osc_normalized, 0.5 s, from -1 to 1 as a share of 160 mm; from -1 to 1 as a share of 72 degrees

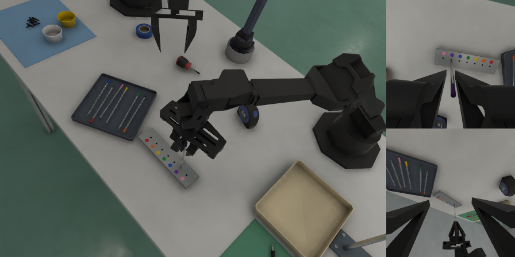R 307 -72 170, 41 40 -82, -70 71 -1, 66. L 504 148 128, 0 -1 -100, -1 -100 1, 14. Camera 785 295 713, -48 -25 -84, -63 77 14

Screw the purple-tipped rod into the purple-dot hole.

[0.000, 0.000, 0.000, 0.000, 0.000, 0.000, -1.00, -0.002, -0.009, 0.014, 0.001, -0.003, 0.816, 0.59]
